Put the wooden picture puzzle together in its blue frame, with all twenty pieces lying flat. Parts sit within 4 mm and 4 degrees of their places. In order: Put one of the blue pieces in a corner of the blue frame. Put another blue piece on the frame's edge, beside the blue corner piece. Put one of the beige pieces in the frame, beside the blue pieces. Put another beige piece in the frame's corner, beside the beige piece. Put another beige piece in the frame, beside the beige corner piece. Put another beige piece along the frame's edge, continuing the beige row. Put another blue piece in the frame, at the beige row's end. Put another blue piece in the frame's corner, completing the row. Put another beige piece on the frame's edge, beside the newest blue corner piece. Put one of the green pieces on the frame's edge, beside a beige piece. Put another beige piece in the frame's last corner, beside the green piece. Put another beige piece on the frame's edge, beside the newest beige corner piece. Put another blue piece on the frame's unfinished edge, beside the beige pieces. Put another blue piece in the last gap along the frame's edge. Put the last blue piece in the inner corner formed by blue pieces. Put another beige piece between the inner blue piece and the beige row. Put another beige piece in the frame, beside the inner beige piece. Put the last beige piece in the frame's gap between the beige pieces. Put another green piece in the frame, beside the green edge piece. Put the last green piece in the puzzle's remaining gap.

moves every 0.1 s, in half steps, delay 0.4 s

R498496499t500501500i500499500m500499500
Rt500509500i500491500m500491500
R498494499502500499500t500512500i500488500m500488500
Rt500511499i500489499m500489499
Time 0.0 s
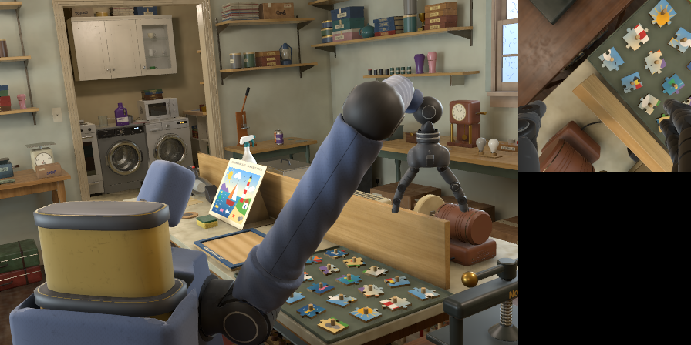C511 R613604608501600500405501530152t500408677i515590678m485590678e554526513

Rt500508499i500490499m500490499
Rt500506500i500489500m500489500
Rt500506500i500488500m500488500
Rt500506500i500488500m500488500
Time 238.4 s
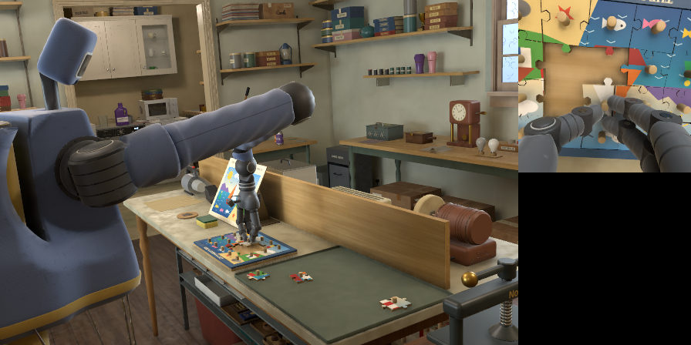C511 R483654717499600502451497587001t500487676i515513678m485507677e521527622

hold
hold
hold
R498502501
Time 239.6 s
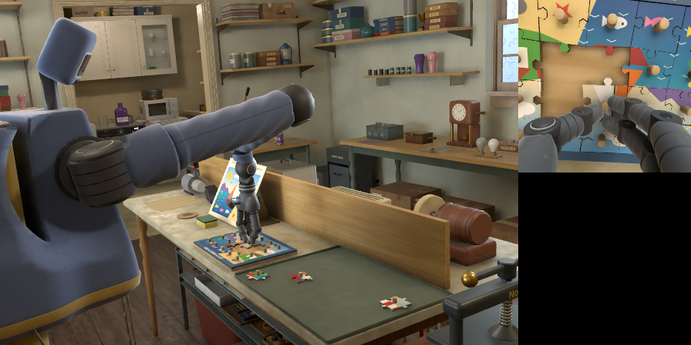C511 R482655716499600502451498587001t500487676i515513678m485507677e521528622

R504456491t500497501i500502500m500506501
R520440469500502500500t500501500
R538432445500504500500i500499500
R555434424500510500500e540462414
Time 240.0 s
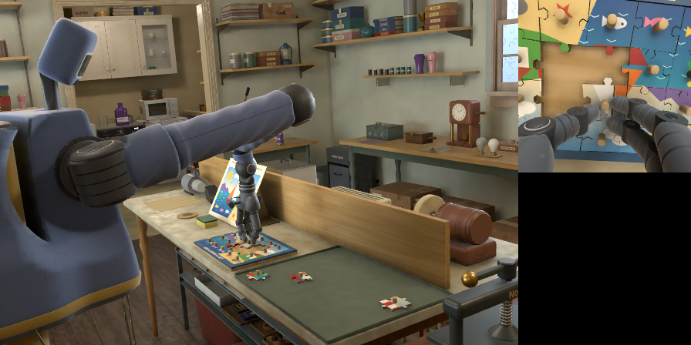C511 R483654716499600502451498587014t500480676i515519678m485514677e521528622

R565446408498514501500e542466400
R571462398498518501500e544478392
R572474396498520501500e543490388
R572484396498522501500e539498389
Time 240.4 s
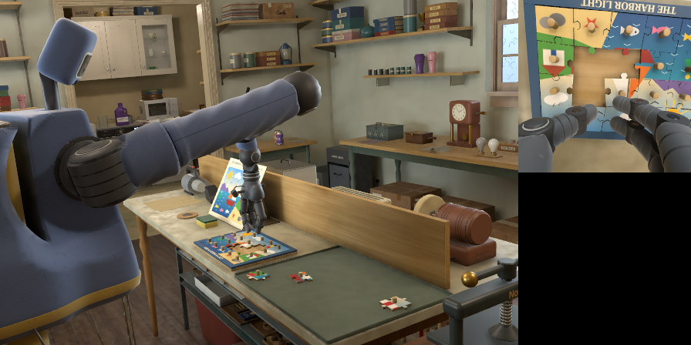C511 R489641708499600503453497588017t500479676i515520678m485519678e525520612

R574492395498524499500e534504388
R576494395498526499500e529506385
R575496393498526501500e521502386
R573496393498526501500e508478391
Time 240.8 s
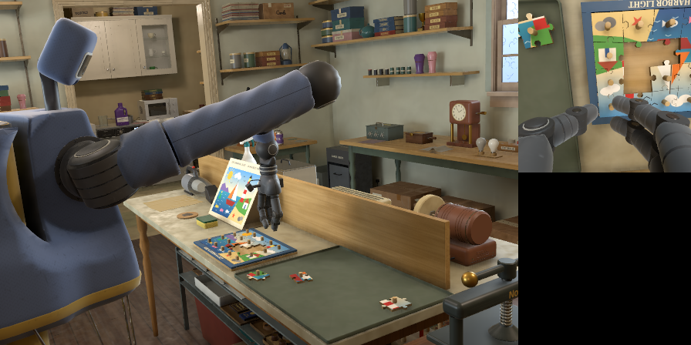C511 R505634685499600503466497594017t500479676i515519678m485519678e535514588

R573496393498528499500e503480395
R573494398498528499500e504498393
R574496395498528501500e504514391
R575494393498528501500e500518385
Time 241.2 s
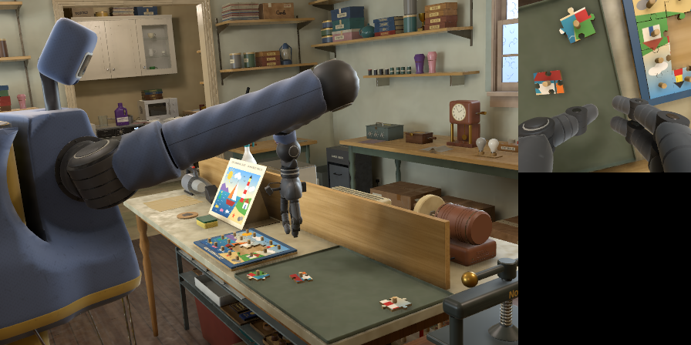C511 R522634661500600503485497599017t500479676i515519678m485519678e541513562

R575494393498526499500e496518391
R574494395498524499500e491518396
R573496398498524499500e488520399
R574500395498524499500e485524406
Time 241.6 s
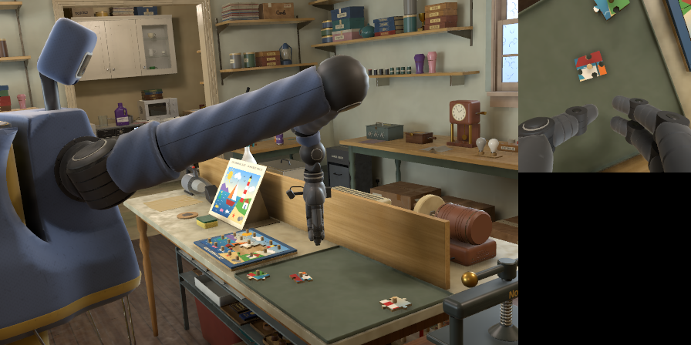C511 R539633638500600502507498600017t500479676i515519678m485519678e542512537

R574506395498522499500e483526413
R574516397498518499500e483530420
R571522400499516498500e483534426
R565532408499512498500e485530440
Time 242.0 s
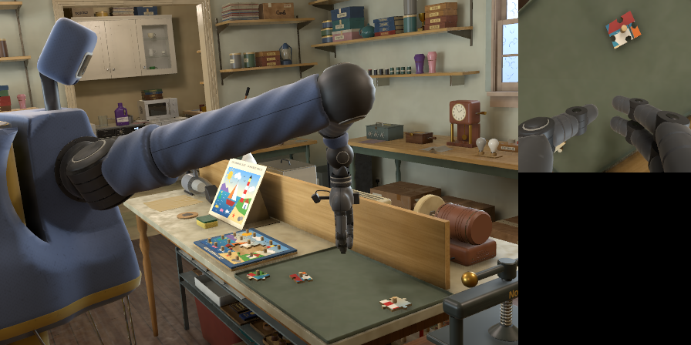C511 R556633614500600502525498597017t500479676i515519678m485519678e540515513

R558538419498506499500e489532455
R546542437498502499500e495540468
R533544455e497538476
R516540475
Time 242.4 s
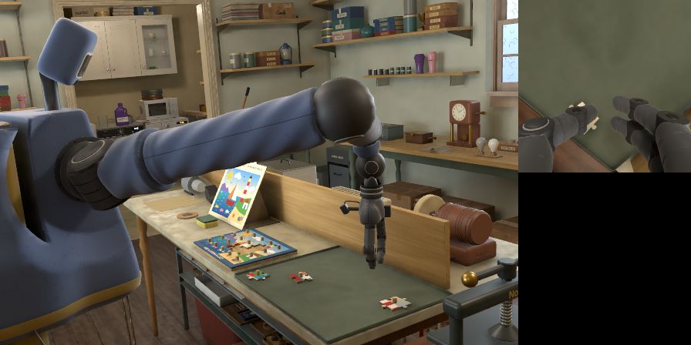C511 R572638591500600502538498592017t500479676i515519678m485519678e536522494

R505528490
R499512498
hold
hold
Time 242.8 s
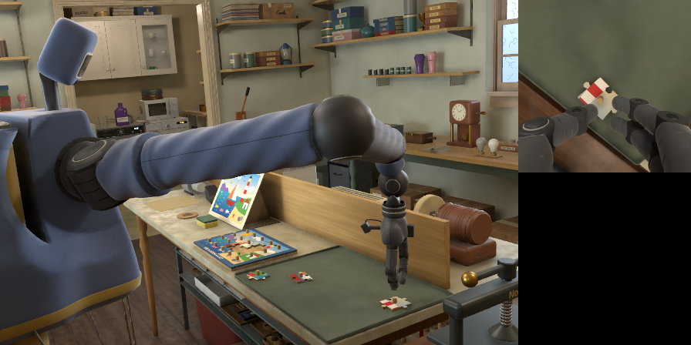C511 R582648578500600501540499592017t500479676i515519678m485519678e534529486

hold
R498498501
hold
R496496501
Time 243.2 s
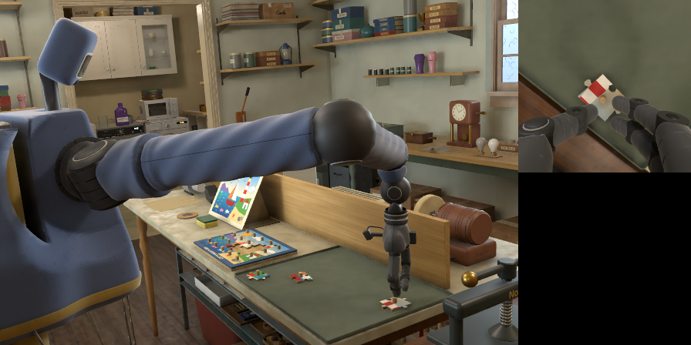C511 R582651577500600501540499592017t500479676i515519678m485519678e534531485

hold
hold
hold
R494498495
R491502492
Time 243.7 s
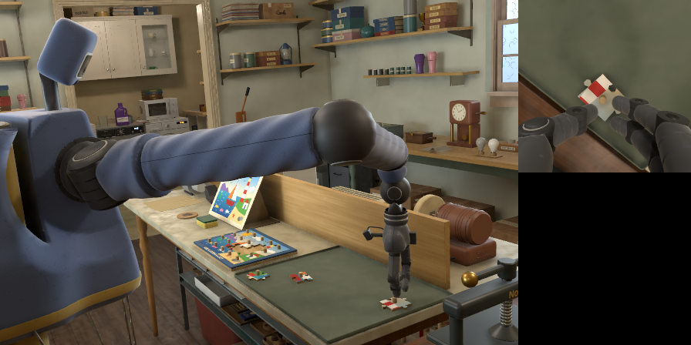C511 R582651577501600501540499592017t500479676i515519678m485519678e534531485

R494506493
R497508497
R498512501
R498516501
R498516501
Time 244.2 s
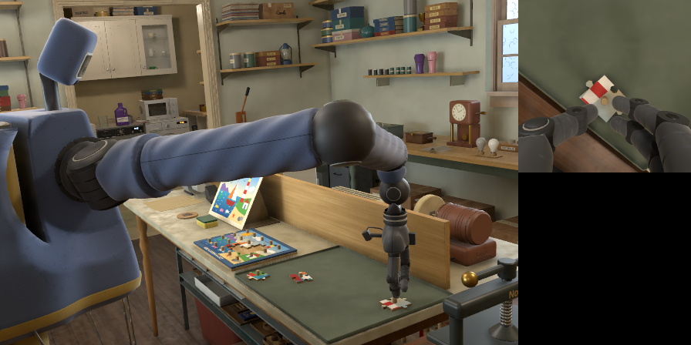C511 R582651576501600501540499592017t500479676i515519678m485519678e534531484

R496512501
R496506501
R496502499t500504500i500496500m500497500
R498500499i500495500m500496500
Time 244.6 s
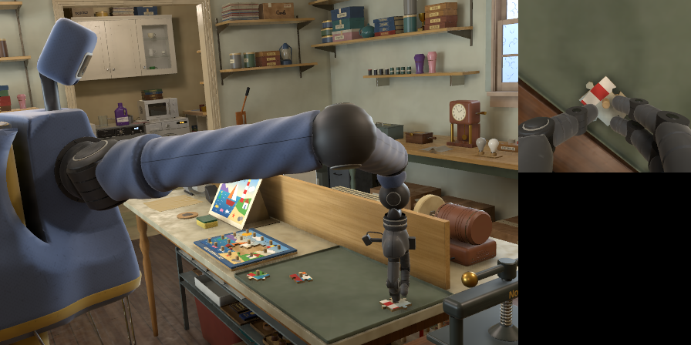C511 R582655576500600500540499592017t500479676i515519678m485519678e534533485

Rt500504500i500495500m500496500
Rt500504500i500498500m500496500
Rt500504500i500500499m500496500
Rt500504500m500496500
